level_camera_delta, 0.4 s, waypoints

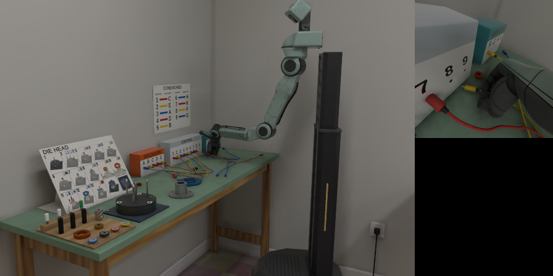R 4 588 2556, -33 94 10, 30 0 95, 0, tips 23 44 128, 25 62 131, 8 53 88, -13 48 78. Base. Camera 586, 0 18 98, 100 0 0

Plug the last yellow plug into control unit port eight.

R500501500500500500501t501508496i502492495m500500493r500500494 B500500500
